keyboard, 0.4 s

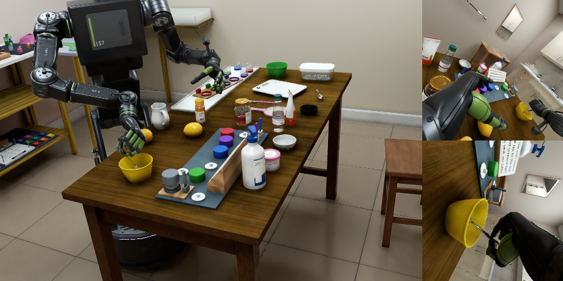R -348 666 1261, -47 53 -71, 84 1 -55, 0, tips 18 36 106, 19 54 108, 6 44 68, -10 41 60, -21 39 55. L -74 571 1641, -57 26 -78, -81 -1 59, 96, tips 15 10 124, 21 -103 125, 4 -104 125, -12 -104 122, -28 -101 104. Base. Camera 1514, -4 45 89, 100 9 0

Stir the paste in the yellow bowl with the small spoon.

R> a10 s32 L> a1
